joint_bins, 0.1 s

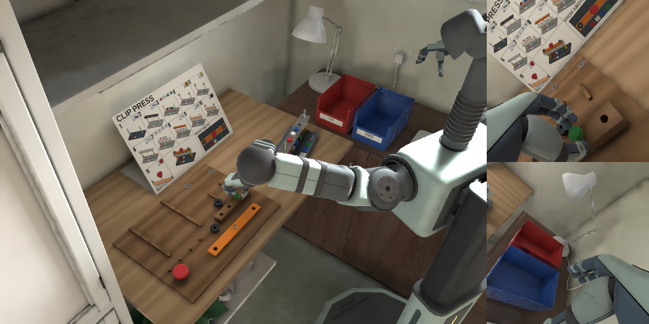R joints 171 67 44 117 79 -12 -45, 428 -349 318, 0 0 -100, 100 0 0, 81, tips 13 -10 103, 18 89 104, 3 90 105, -11 90 102. L joints 135 60 21 121 49 33 -10, 448 388 53, 1 0 -100, -84 -54 0, 27, tips 13 -19 105, 20 -59 105, 5 -59 106, -8 -34 55. Torso joints 753. Base. Camera -394 822 1091, 64 -35 -69, -48 -88 0

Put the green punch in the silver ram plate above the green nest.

128 128 128 128 128 128 128 255 128 128 128 128 128 128 128 128 128 128 128 128 128 128 128 128 128 128 128 70 128 126 128 128 130 128 128 131 128 128 128 128 128 128 128 128
